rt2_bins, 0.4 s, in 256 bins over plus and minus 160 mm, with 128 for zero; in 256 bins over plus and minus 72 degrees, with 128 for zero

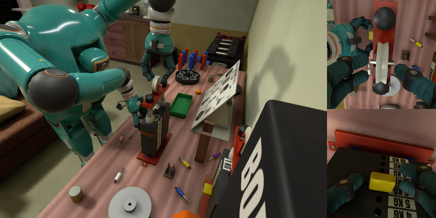R 410 -64 108, 42 0 -91, -21 97 -10, 45, tips 0 -32 145, 12 30 146, -12 30 146. L 461 -62 352, -3 0 -100, 100 -1 -3, 32, tips 0 25 146, 12 -24 147, -12 -24 147. Base. Camera 675 -569 623, -28 75 -60, 93 37 4

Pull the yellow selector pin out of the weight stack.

0 128 128 128 128 128 128 188 128 133 128 128 124 128 128 124 128 128 128 128 128 128 128 212 128 123 128 128 132 128 128 132 128 128 128 128
